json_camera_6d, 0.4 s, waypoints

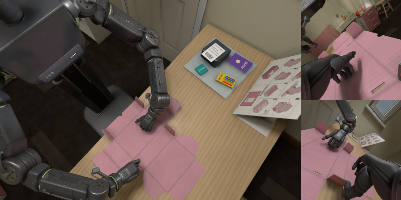R -79 299 732, 16 28 95, 79 -61 5, 22, tips 13 15 90, 14 63 91, 5 37 62, -8 34 55, -18 33 50. L -19 131 894, 5 38 92, 67 -70 25, 0, tips 56 -75 72, 19 -50 97, 4 -50 103, -10 -48 99, -25 -44 85. Base. Camera 1669, -8 -35 -93
{"right": {"position": [-0.079, 0.299, 0.732], "rotation": [-0.589, -0.743, 0.318, 0.793, -0.607, 0.048], "gripper": 0.022, "thumb": [0.013, 0.015, 0.090], "index": [0.014, 0.063, 0.091], "middle": [0.005, 0.037, 0.062], "ring": [-0.008, 0.034, 0.055], "little": [-0.018, 0.033, 0.050]}, "left": {"position": [-0.019, 0.131, 0.894], "rotation": [-0.739, -0.605, 0.296, 0.672, -0.697, 0.251], "gripper": 0.000, "thumb": [0.056, -0.075, 0.072], "index": [0.019, -0.050, 0.097], "middle": [0.004, -0.050, 0.103], "ring": [-0.010, -0.048, 0.099], "little": [-0.025, -0.044, 0.085]}, "base": [0.000, 0.000, 0.000]}

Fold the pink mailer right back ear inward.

{"right": {"position": [-0.057, 0.320, 0.767], "rotation": [-0.588, -0.739, 0.329, 0.797, -0.600, 0.076], "gripper": 0.021, "thumb": [0.013, 0.016, 0.091], "index": [0.013, 0.062, 0.092], "middle": [0.005, 0.037, 0.063], "ring": [-0.008, 0.034, 0.056], "little": [-0.018, 0.033, 0.050]}, "left": {"position": [-0.015, 0.128, 0.902], "rotation": [-0.739, -0.606, 0.294, 0.671, -0.698, 0.248], "gripper": 0.000, "thumb": [0.056, -0.075, 0.072], "index": [0.019, -0.050, 0.098], "middle": [0.004, -0.052, 0.104], "ring": [-0.010, -0.047, 0.098], "little": [-0.026, -0.044, 0.085]}, "base": [0.000, 0.000, 0.000]}
